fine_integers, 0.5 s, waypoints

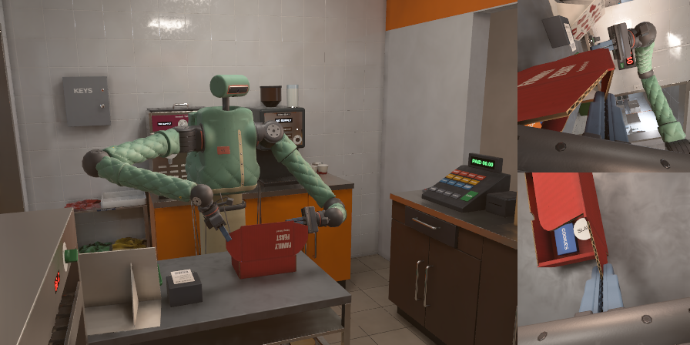R 737 -175 188, -1 47 -88, 100 -4 -3, 2. L 709 98 210, -3 -100 0, -43 1 90, 2. Base. Camera 2336 -551 775, -93 30 -19, 31 95 -2
73676,-17496,18793,-19853,-18955,-4650,211,70919,9784,20966,15391,-3737,3209,186,0,0,0

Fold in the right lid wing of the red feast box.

73651,-17345,18805,-19847,-18933,-4582,43,70573,9797,23937,15686,1575,-2264,1385,1,-8,-6
